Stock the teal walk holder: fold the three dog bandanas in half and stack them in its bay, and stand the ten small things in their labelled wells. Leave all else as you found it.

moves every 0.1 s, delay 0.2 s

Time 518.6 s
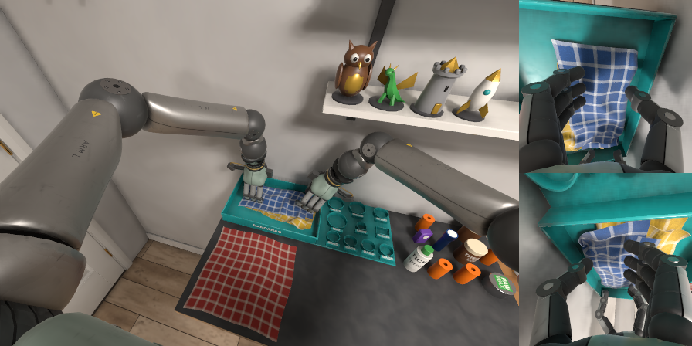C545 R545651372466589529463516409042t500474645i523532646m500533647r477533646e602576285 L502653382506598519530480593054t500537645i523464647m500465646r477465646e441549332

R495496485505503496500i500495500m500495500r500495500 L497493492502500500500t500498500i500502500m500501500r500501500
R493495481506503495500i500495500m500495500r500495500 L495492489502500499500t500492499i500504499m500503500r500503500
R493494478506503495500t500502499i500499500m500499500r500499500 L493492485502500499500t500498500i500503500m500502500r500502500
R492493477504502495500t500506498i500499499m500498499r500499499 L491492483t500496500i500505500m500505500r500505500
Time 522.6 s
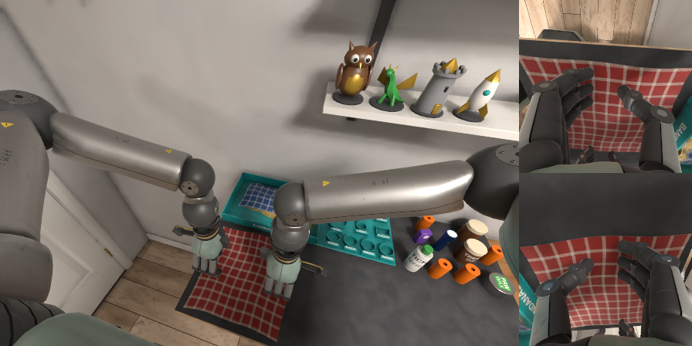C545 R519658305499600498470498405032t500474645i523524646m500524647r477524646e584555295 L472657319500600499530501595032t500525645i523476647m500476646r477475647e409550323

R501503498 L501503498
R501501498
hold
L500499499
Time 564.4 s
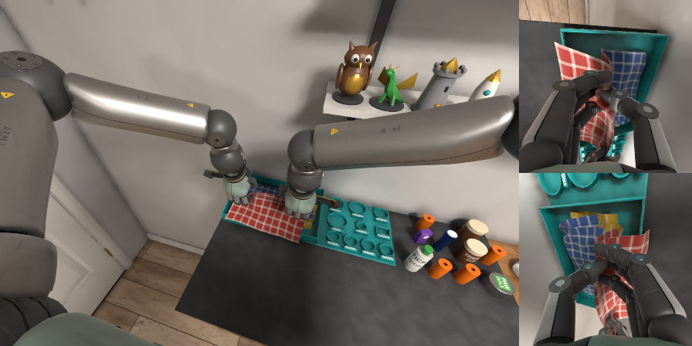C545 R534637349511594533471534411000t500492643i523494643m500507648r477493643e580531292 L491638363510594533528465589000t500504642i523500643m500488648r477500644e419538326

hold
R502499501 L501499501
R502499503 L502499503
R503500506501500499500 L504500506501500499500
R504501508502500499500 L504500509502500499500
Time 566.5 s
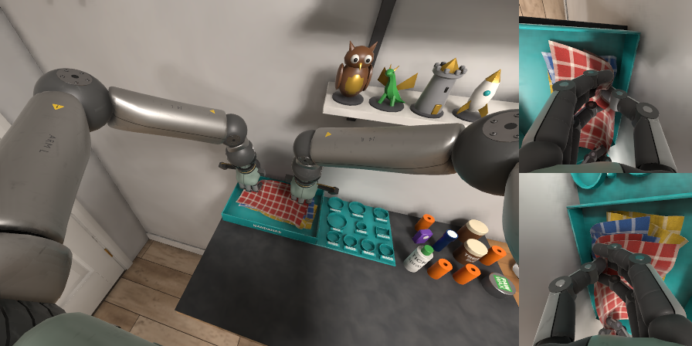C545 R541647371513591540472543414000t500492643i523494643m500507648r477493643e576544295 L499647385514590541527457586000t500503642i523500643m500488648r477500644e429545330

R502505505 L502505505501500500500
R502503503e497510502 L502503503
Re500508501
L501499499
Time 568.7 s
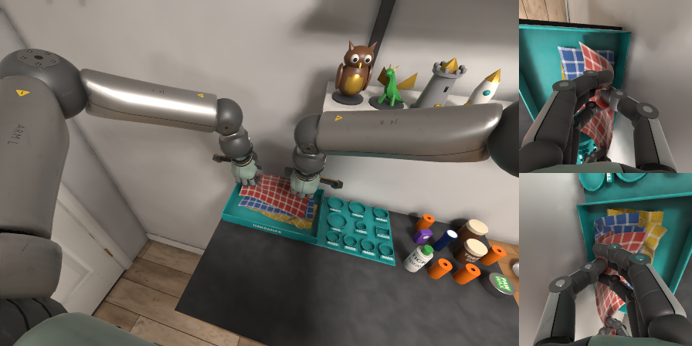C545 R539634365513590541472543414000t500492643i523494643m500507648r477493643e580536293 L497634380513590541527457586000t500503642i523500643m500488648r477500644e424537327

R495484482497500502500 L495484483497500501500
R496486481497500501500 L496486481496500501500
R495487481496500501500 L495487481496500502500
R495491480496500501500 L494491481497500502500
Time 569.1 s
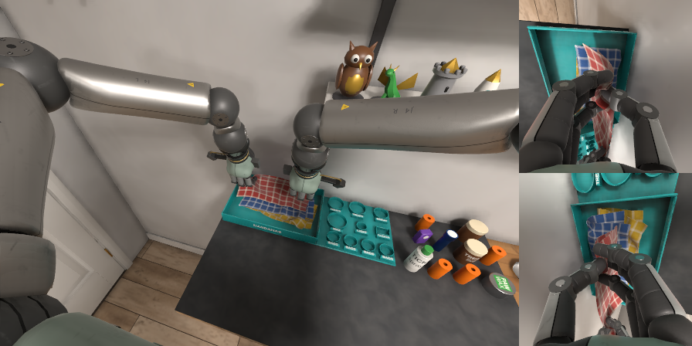C545 R537627358512592537472539412000t500492643i523494643m500507648r477493643e582531291 L494627373512592537528461588000t500503642i523500643m500488648r477500644e421533325

R495494481497500501500e500494498 L495494480497500501500
R494496479496500501500 L494496479496500501500
R494497479496500501500 L493497479496500502500
R494498479496501501500 L494498478496500502500e496495497
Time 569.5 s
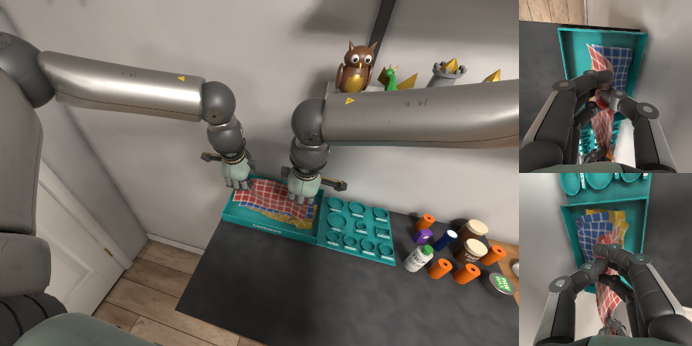C545 R534623349510594532472533410000t500492643i523494643m500507648r477493643e583528289 L491623363510594532528466590000t500504642i523500643m500488648r477500644e418531323

R494498478496500502500 L494498478496500501500
R494498477496500502500 L493498478496500501500
R493498478496500501500e497492498 L493498478496500501500
R493499478497500501500e493488497 L493498478496500502500
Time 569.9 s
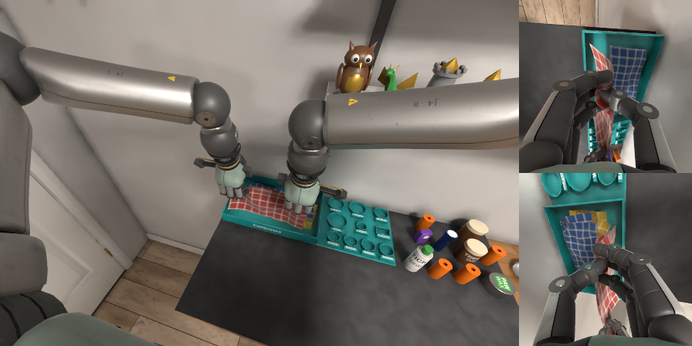C545 R531622340508596526471527408000t500492643i523494643m500507648r477493643e585526289 L488623354509596526529473592000t500504642i523500643m500488648r477500644e415529321

R493499478497500501500e496491497 L493499478497500502500
R494501478496500501500 L493501479497500501500
R494502479497500501500 L494502479497500501500
R494504481497500501500 L494503481497500501500
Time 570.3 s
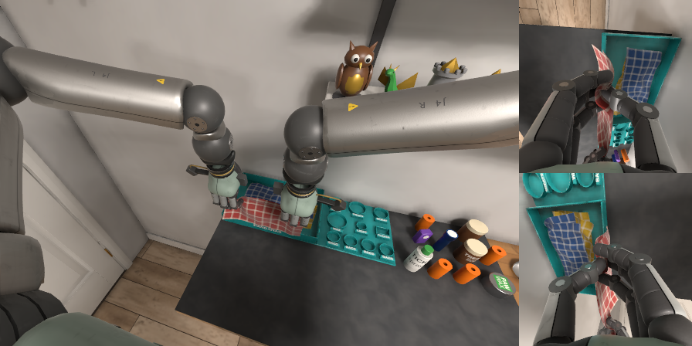C545 R528622331507597521470522407000t500492643i523494643m500507648r477493643e584522287 L485623345507597521530478593000t500504642i523500643m500488648r477500644e413529320

R495504484 L495504484498500501500
R496503488498500501500 L496503487498500501500
R498502491 L497502490
R500500495
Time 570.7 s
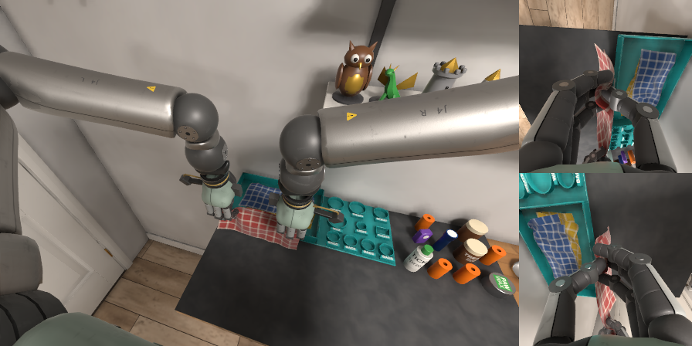C545 R525624324506598518470519406000t500492643i523494643m500507648r477493643e583523288 L482624339506598518530481593000t500504642i523500643m500488648r477500644e410530319

hold
R501499498
hold
hold
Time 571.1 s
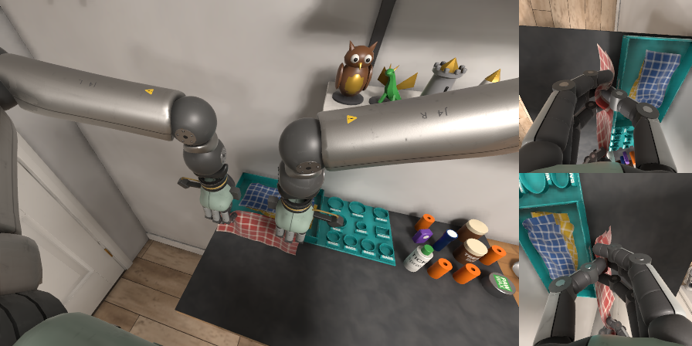C545 R524625322505599516470517406000t500492643i523494643m500507648r477493643e584524288 L482625336505598517530482594000t500504642i523500643m500488648r477500644e410530319

hold
hold
hold
hold
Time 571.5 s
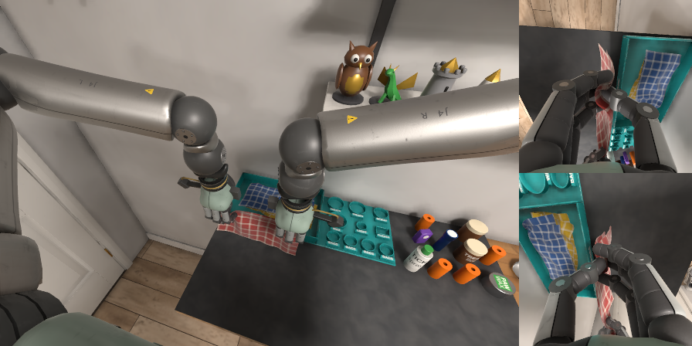C545 R524625322505599516470517406000t500492643i523494643m500507648r477493643e584524288 L482625336505598517530482594000t500504642i523500643m500488648r477500644e410530319

hold
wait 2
R501501500 L501501500
R502504502501500500500 L502503501
R502507504502500500500 L503506503501500499500
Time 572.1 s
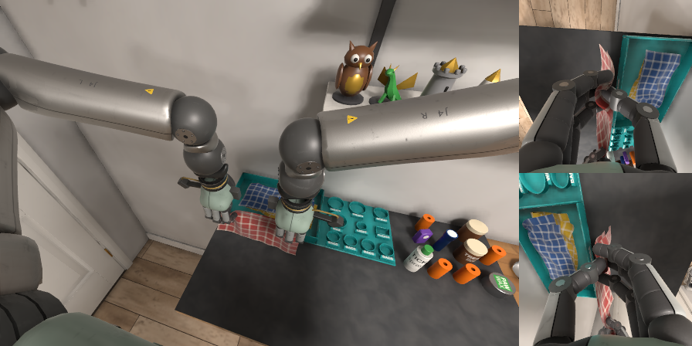C545 R524625322505599516470517406000t500492643i523494643m500507648r477493643e584524288 L482625336505598517530482594000t500504642i523500643m500488648r477500644e410530319

R503508505 L504507505
R504509507502500499500 L504508507502500500500e506502504
R505509509503501499500 L505509509502500500500e507502505
R505509510 L505509510502500499500
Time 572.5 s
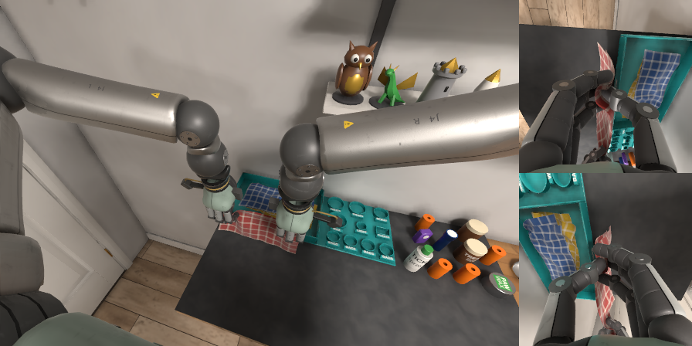C545 R525628325506598518470519406000t500492643i523494643m500507648r477493643e584526289 L483628339506598518530481594000t500504642i523500643m500488648r477500644e411532320

R505508511502500500500 L505509510502500499500
R505508511502500500500 L505508511502500499500
R505507511502500499500 L505506512502500499500
R505506511503500499500 L506506512502500499500
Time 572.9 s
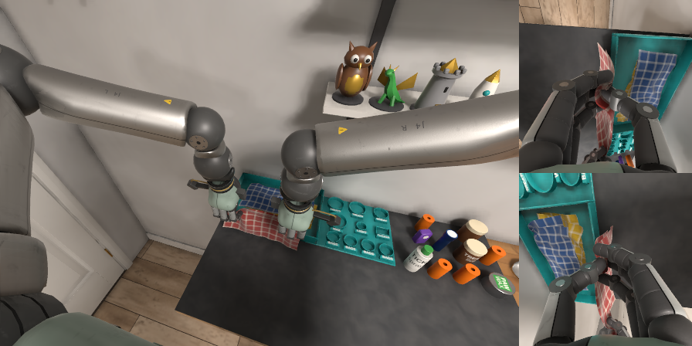C545 R527632329507598521470522407000t500492643i523494643m500507648r477493643e583529290 L485632343507598520530479593000t500504642i523500643m500488648r477500644e413533322

R506506512 L506506512503500500500
R506506512502500500500 L506505512503500500500
R506505513503500499500 L506504513503500499500
R505504513503500499500 L506504512503500499500
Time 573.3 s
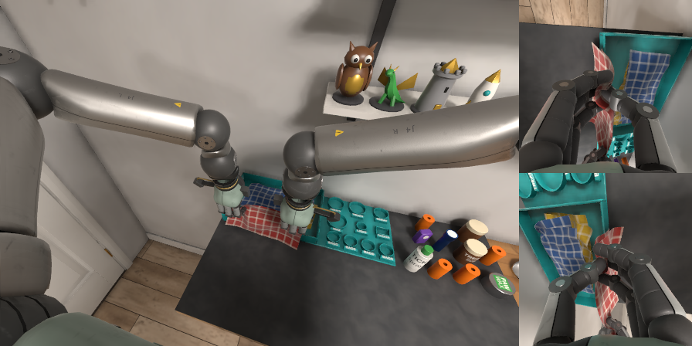C545 R530636336508597524470525408000t500492643i523494643m500507648r477493643e583531291 L487636350508597524530475592000t500504642i523500643m500488648r477500644e416536324

R505503513503500499500e497502501 L505504512503500499500
R506503512503500499500e497502501 L505503513503500499500e507501503
R506503513503500499500e498504502 L506503513503500499500
R506504513503500500500e498505502 L506503513503500499500
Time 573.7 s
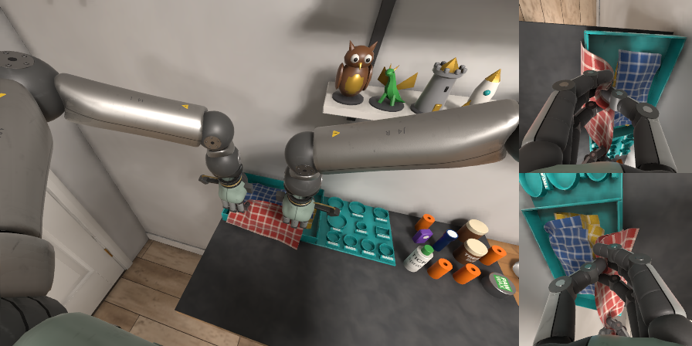C545 R532638342509596528471529409000t500492643i523494643m500507648r477493643e581532292 L489638356509596527529471591000t500504642i523500643m500488648r477500644e417537325

R506505513503500500500 L505505512503500499500
R505505512503500499500 L505504513503500499500
R504505512503500499500 L505504513503500499500
R504505510503500499500 L505504511503500499500
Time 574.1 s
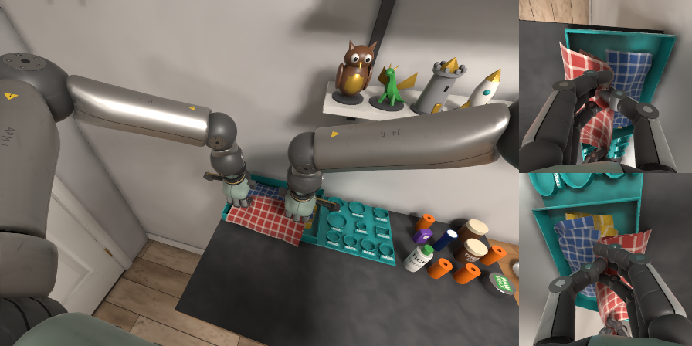C545 R534640349510594532471533410000t500492643i523494643m500507648r477493643e581534292 L491640363510594531529467590000t500504642i523500643m500488648r477500644e420538326

R505503509503500499500 L504504508
R504502507 L503502506502500499500
R502502504501500500500 L502501504
hold
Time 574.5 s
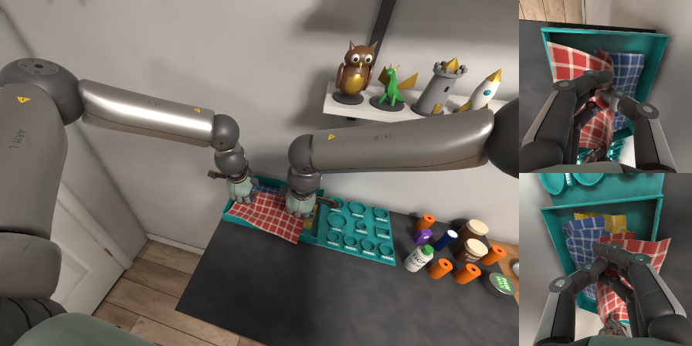C545 R535642353512593535471537412000t500492643i523494643m500507648r477493643e580536293 L493642367511593534528464589000t500504642i523500643m500488648r477500644e422540327

L501500499
R501499499
hold
hold
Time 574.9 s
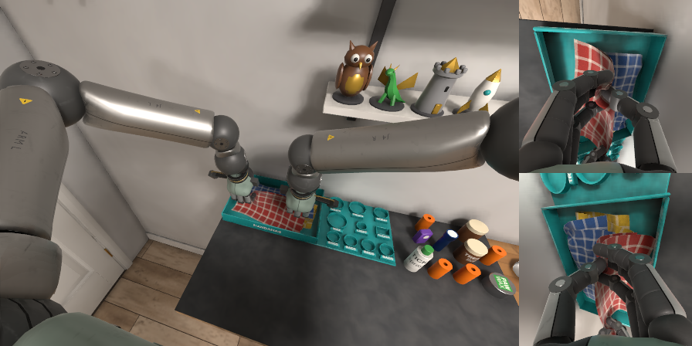C545 R536643355512593536471538412000t500492643i523494643m500507648r477493643e579537293 L493643369512593535528463588000t500503642i523500643m500488648r477500644e422541327

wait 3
R501500499 L501499500
R502500501501500500500 L501500502501500500500
R503501504 L502501504
R503502506501500500500 L503502505501500500500
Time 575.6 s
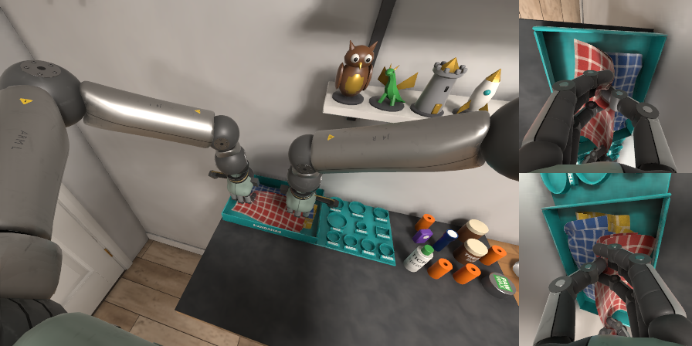C545 R536643355512593536471538412000t500492643i523494643m500507648r477493643e579537293 L493643369512593535528463588000t500503642i523500643m500488648r477500644e422541327

R503503507 L504503507502500500500
R504504507502500500500 L503503508502500500500
R504504508 L503503507502500500500
R503504508502499499500 L503504507
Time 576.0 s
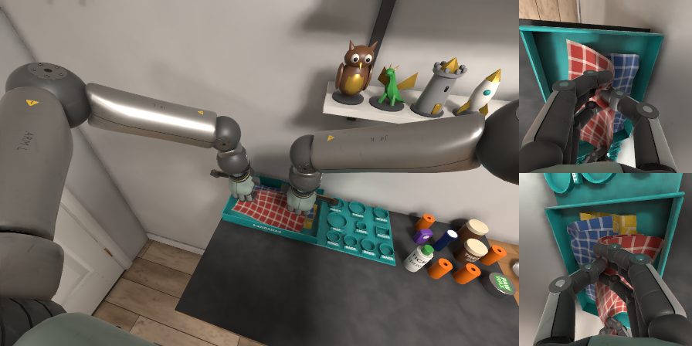C545 R537644358512592537472539412000t500492643i523494643m500507648r477493643e579538294 L494644372512592537528461588000t500503642i523500643m500488648r477500644e423542328

R503504507 L504504508501500500500
R504504507501500500500 L504504508501500499500
R504504508 L504504508
R504503509501500500500 L503504508501500500500
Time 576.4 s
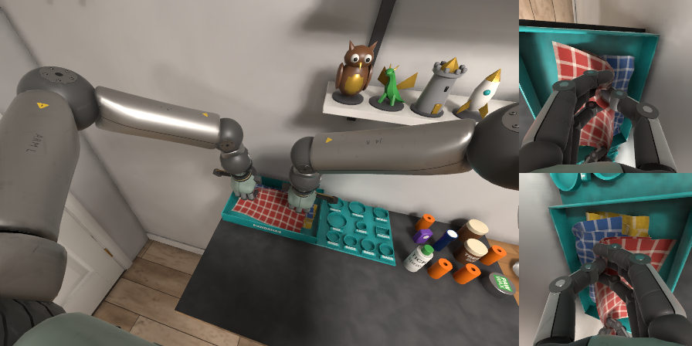C545 R538646362513591539473541413000t500492643i523494643m500507648r477493643e578540294 L496646376512592539528460587000t500503642i523500643m500488648r477500644e425544329

R503503508 L504503508
R504504507501500500500 L504503508501500500500
R504504508 L504503508e508501502
R504504508501500500500 L503504508501500500500
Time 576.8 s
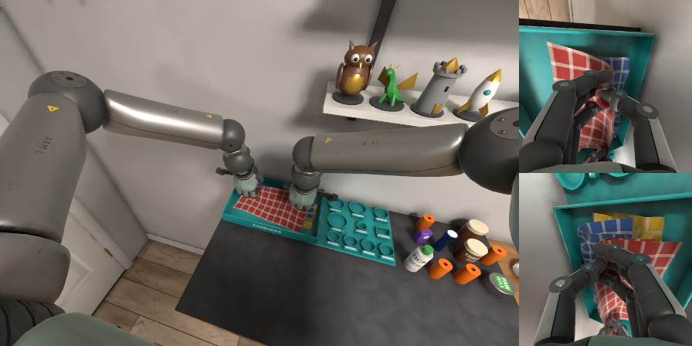C545 R539648366513591540472542413000t500492643i523494643m500507648r477493643e577543295 L497648380512591539528459587000t500503642i523500643m500488648r477500644e427546330

R503504508e499513502 L504504508
R503504507e500515502 L503504507
R504504507 L503503507
R503503506 L503503506
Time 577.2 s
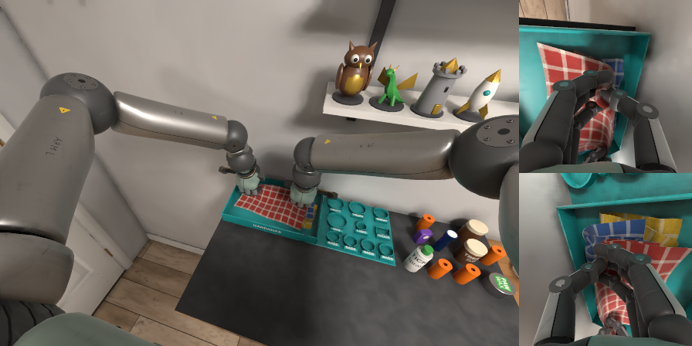C545 R541651370513591540472542414000t500492643i523494643m500507648r477493643e577546295 L498651384512591540528458586000t500503642i523500643m500488648r477500644e430547331

R502502504 L502501504
R501500502 L502500502
R501499500
hold
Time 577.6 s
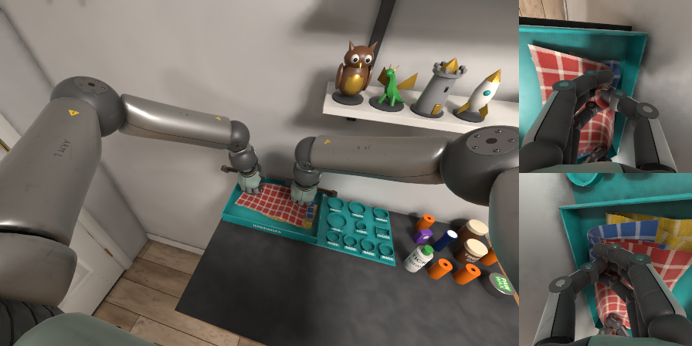C545 R542652373513591540473542414000t500492643i523494643m500507648r477493643e576549296 L499653387512591540528458586000t500503642i523500643m500488648r477500644e432548331

hold
L500499499t500504502i500492504m500509497r500492503
hold
hold
Lt500502501m500509496
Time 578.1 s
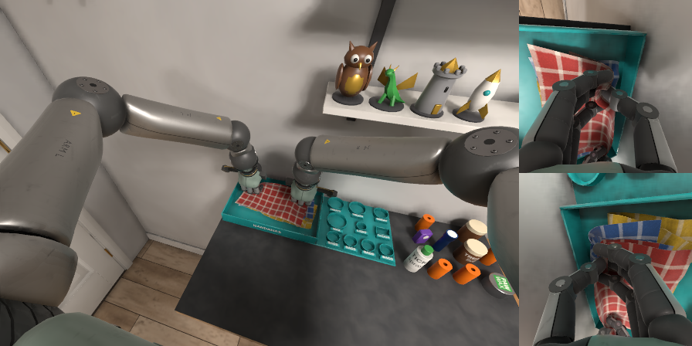C545 R542653374513591541472543414000t500492643i523494643m500507648r477493643e576550296 L500653388513591540528458586000t500503642i523500643m500488648r477500644e433548331

Lm500509496
Lm500509496
Lm500509496
Lm500509496
hold
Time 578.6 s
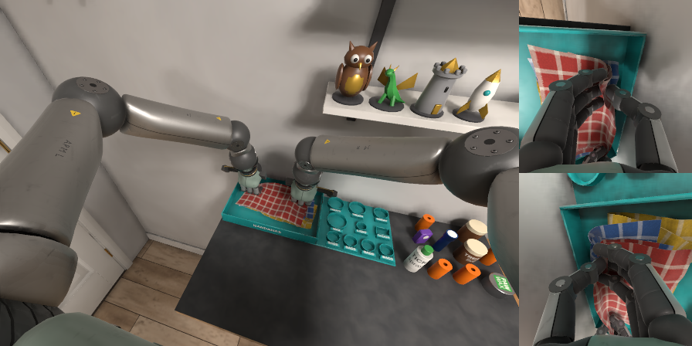C545 R542653374513591541472543414000t500492643i523494643m500507648r477493643e576550296 L499653388513591540528458586000t500509645i523493647m500492647r477493647e433548331

Lm500509496
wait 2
Lt500502500
hold
Lt500501500m500509496
Lm500509496
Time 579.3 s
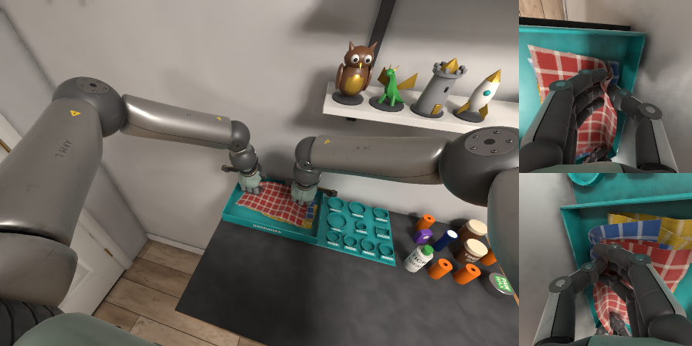C545 R542653374513591541472543414000t500492643i523494643m500507648r477493643e576550296 L499653388512591540528458586000t500511645i523493647m500494646r477493647e433548331

Lm500509496
hold
hold
hold
hold
Lm500507496
Lm500509495
hold
hold
hold
hold
hold
hold
hold
Lm500507496
Lm500509495
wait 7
R500496498 L500496498501500500500
R500493497 L500492496
R499488495501500499500 L499488495501500499500
R499484493502500499500 L499484493502500499500
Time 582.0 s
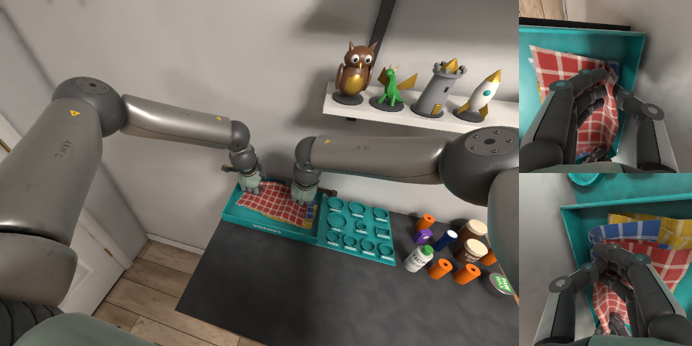C545 R542652373513591541473542414000t500492643i523494643m500507648r477493643e576549296 L499652388513590541528457586000t500514646i523493647m500497645r477492647e432548331

R498482491 L499482492502500499500
R498481490501501500500 L498481491
R498480490 L497480489
R498481489499500500500 L497481488
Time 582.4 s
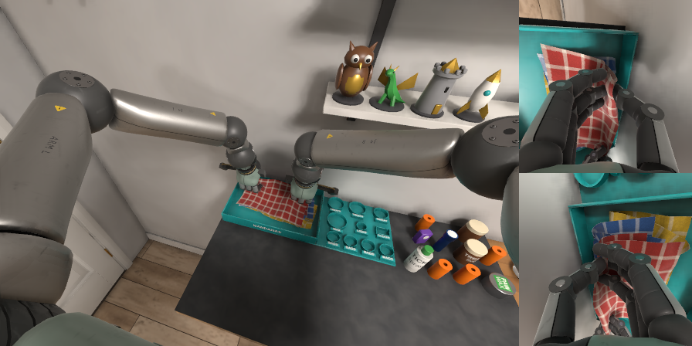C545 R541647372514590542473544414000t500492643i523494643m500507648r477493643e578545295 L499647386514590542528455585000t500514646i523493647m500497645r477492647e429545330

R497482487 L497481488499500501500
R496482486498500500500 L497482486498500501500
R497483485 L497483485
R496484485498500501500 L496484485498500501500e496489496
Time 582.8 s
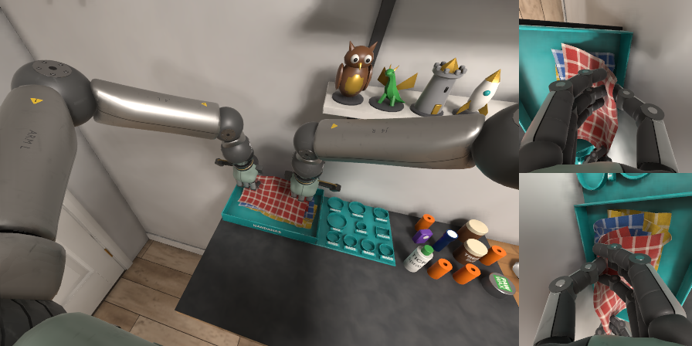C545 R540638367514590542473544415000t500492643i523494643m500507648r477493643e580539294 L497638381514590542528455585000t500514646i523493647m500497645r477492647e425541328

R496484484498500501500 L495484484497500501500e497488496
R496484484497500501500 L496484484497500501500
R496484483496500501500 L496484483497500501500
R496486482496500501500 L495486483496500501500
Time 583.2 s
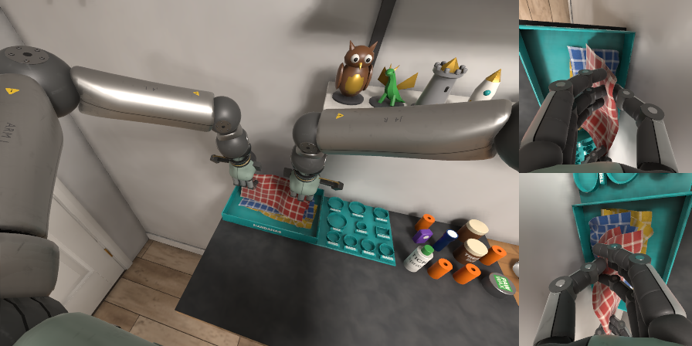C545 R538632362513591540472542413000t500492643i523494643m500507648r477493643e582534292 L496632376513591540528458586000t500514646i523492647m500497645r477492647e422536326

R495488482497500501500 L495488482496500502500
R495491481497500501500 L495490481497500502500
R495494480496500501500 L495494480497500501500
R495496480496500501500e500495498 L494496480496500501500
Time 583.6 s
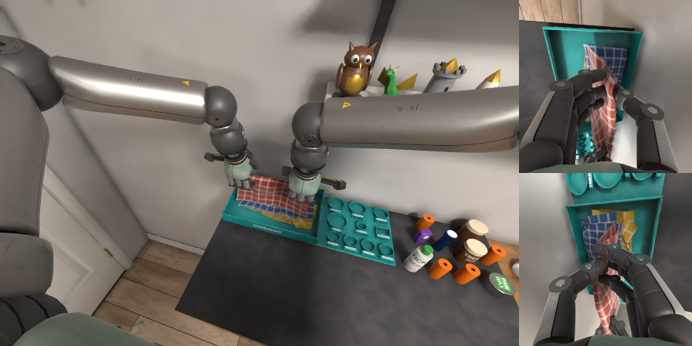C545 R535625354511593535472536411000t500492643i523494643m500507648r477493643e583530290 L493626368511593535529463589000t500514646i523492647m500497645r477492647e419532324

R494498480496500501500 L494498479496500502500
R494498480496500501500 L493498478496500502500
R494499479496500502500 L494498478496500501500
R494499479496500502500 L494498478496500501500e496496497
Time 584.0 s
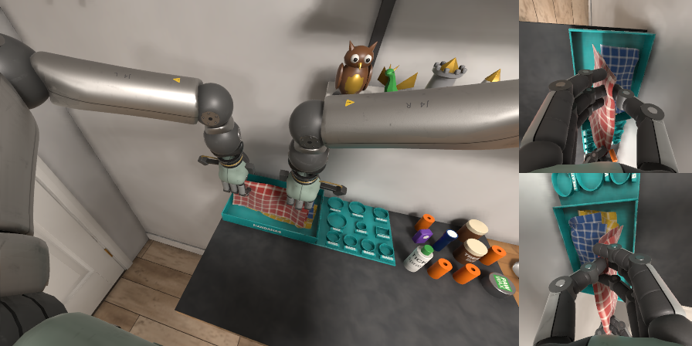C545 R533624345510595529471531409000t500492643i523494643m500507648r477493643e584527289 L490624359510595530529469590000t500514646i523492647m500497645r477492647e416531322

R494499479496500501500e498493498 L494499479496500501500
R494499480497500501500e495487496 L494499479496500501500
R495501482497500501500e497493498 L494502481497500501500
R496505484e500502501 L495504483498500501500
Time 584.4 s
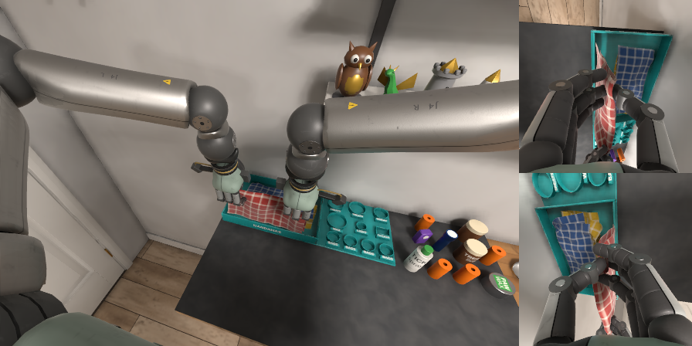C545 R530624337508597523471525408000t500492643i523494643m500507648r477493643e584526289 L487624350508597524530474592000t500514646i523492647m500497645r477492647e414530321

R497509487498500501500e500505502 L496509485498500501500
R498511489e499507503 L497512488
R499510491 L498510491
R499507494 L499506493
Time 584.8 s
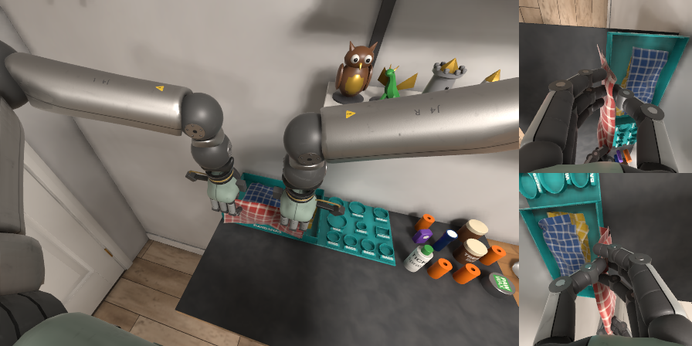C545 R528625331507598521470522407000t500492643i523494643m500507648r477493643e584525288 L485625344507597521530478593000t500514646i523492647m500497644r477492647e412530320

R499503496 L500503495
hold
hold
hold
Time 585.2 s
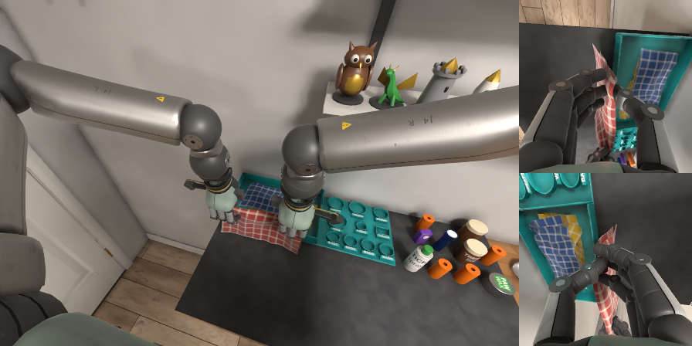C545 R527629328507598520470521407000t500492643i523494643m500507648r477493643e583527289 L484630340507598520530479593000t500514646i523492647m500497644r477492647e412532321

hold
hold
hold
hold
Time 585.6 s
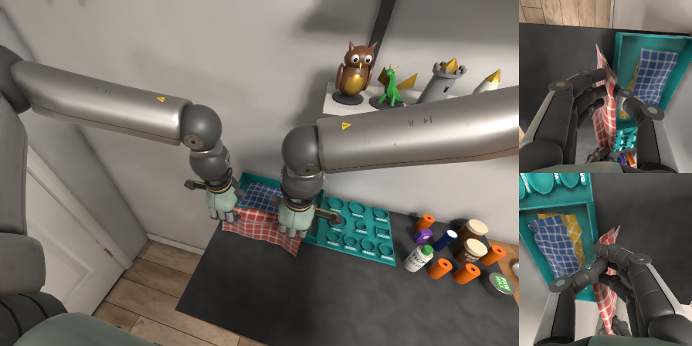C545 R527629328507598520470521407000t500492643i523494643m500507648r477493643e583527289 L484630340507598520530479593000t500514646i523492647m500497644r477492647e412532321

hold
hold
hold
hold
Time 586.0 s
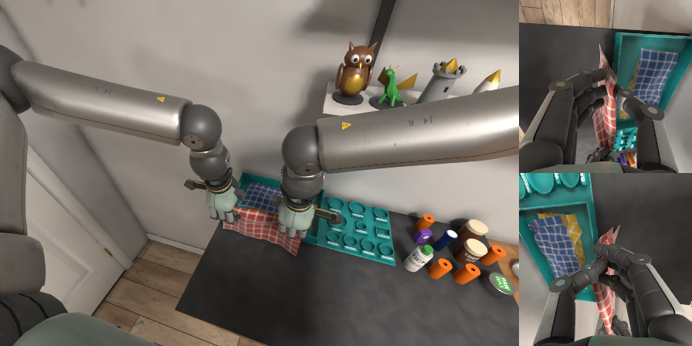C545 R527629328507598520470521407000t500492643i523494643m500507648r477493643e583527289 L484630340507598520530479593000t500514646i523492647m500497644r477492647e412532321

hold
hold
hold
hold
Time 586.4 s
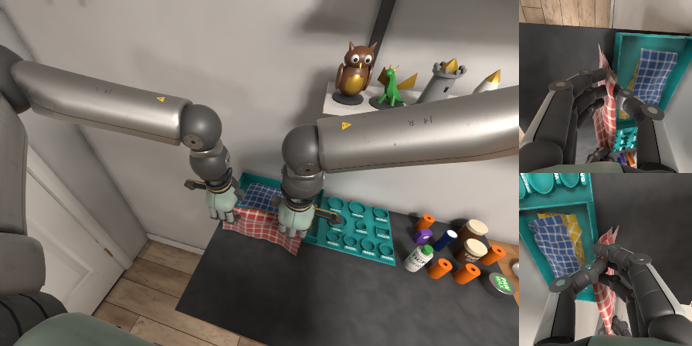C545 R527629328507598520470521407000t500492643i523494643m500507648r477493643e583527289 L484630340507598520530479593000t500514646i523492647m500497644r477492647e412532321

hold
hold
hold
hold
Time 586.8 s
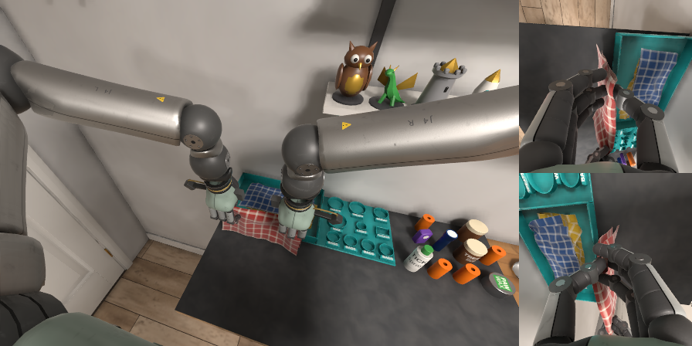C545 R527629328507598520470521407000t500492643i523494643m500507648r477493643e583527289 L484630340507598520530479593000t500514646i523492647m500497644r477492647e412532321

R501500499
R502501500 L501500500
R502502502 L502502502
R503504504501500500500 L503504504
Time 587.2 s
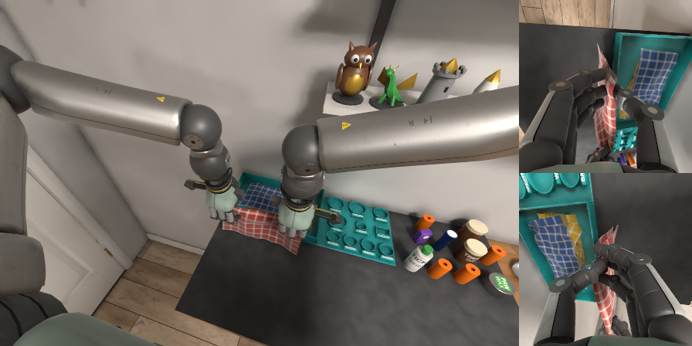C545 R527630328507598520470521407000t500492643i523494643m500507648r477493643e583527289 L484630340507598520530479593000t500514646i523492647m500497644r477492647e412532321

R503505506 L503505506501500500500
R504506509502500500500 L504506509502499500500
R504507510502500500500 L504507510502499500500
R504507510502500499500 L504507510502500500500
